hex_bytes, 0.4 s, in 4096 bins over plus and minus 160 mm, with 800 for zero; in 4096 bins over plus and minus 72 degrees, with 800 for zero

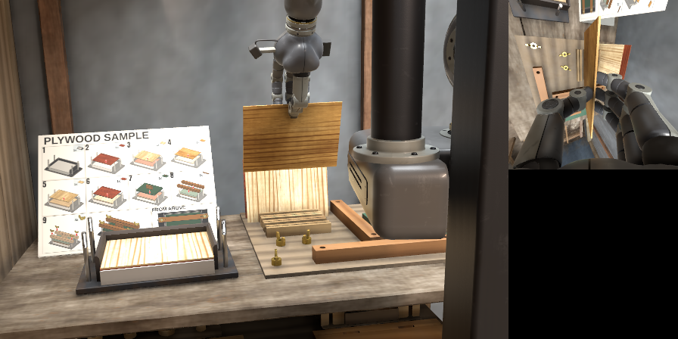R 81 115 1164, -7 89 45, -13 -46 88, 0, tips 0 -12 175, 30 9 177, 0 9 177, -30 9 177. Base. Camera 1265, -1 21 98, 100 3 0

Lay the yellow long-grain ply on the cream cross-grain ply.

C296D18107A48087E7FFF800800800800800800800800800800800800800800800
